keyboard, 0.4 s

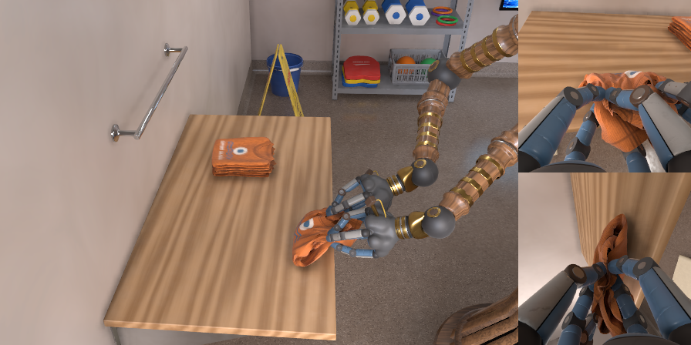R 189 996 1204, -90 41 -11, 36 59 -72, 3, tips 0 -7 180, 17 3 179, 2 15 181, -16 1 180. L 180 996 1093, -87 41 27, -12 -70 70, 3, tips 0 14 179, 12 2 180, -2 -9 180, -14 -2 179. Base. Camera 1080, -2 57 82, 100 3 0

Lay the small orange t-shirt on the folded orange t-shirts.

R> f1 w1 x3 L> f1 x3
